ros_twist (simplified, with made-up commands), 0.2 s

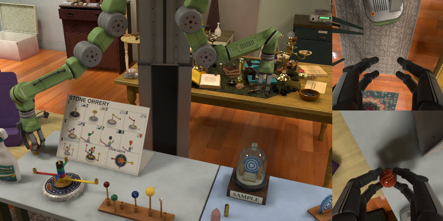R 360 -532 40, 0 0 -100, 59 81 0, 21, tips 18 -18 146, 18 20 146, -18 20 146, -18 -18 146. L 22 479 195, 0 0 -100, -98 18 0, 40, tips 18 28 147, 18 -28 147, -18 -28 147, -18 28 146. Base. Camera 1533 123 847, -88 -6 -46, -7 100 0

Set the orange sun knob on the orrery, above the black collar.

right_twist: {linear: {x: 0.002, y: 0.000, z: 0.039}, angular: {x: 0.00, y: 0.00, z: 0.00}}
right_gripper: {position: 0.005}
right_thumb: {thumb_x: 0.000, thumb_y: 0.000, thumb_z: 0.000}
right_index: {index_x: 0.000, index_y: -0.006, index_z: -0.001}
right_middle: {middle_x: 0.000, middle_y: 0.001, middle_z: 0.000}
right_ring: {ring_x: 0.000, ring_y: 0.004, ring_z: 0.004}
left_twist: {linear: {x: 0.001, y: -0.002, z: 0.001}, angular: {x: 0.00, y: 0.00, z: 0.00}}
left_gripper: {position: 0.040}
left_thumb: {thumb_x: 0.000, thumb_y: 0.000, thumb_z: 0.000}
left_index: {index_x: 0.000, index_y: 0.000, index_z: 0.000}
left_middle: {middle_x: 0.000, middle_y: 0.000, middle_z: 0.000}
left_ring: {ring_x: 0.000, ring_y: 0.000, ring_z: 0.000}
cmd_vel: {linear: {x: 0.000, y: 0.000}, angular: {z: 0.00}}
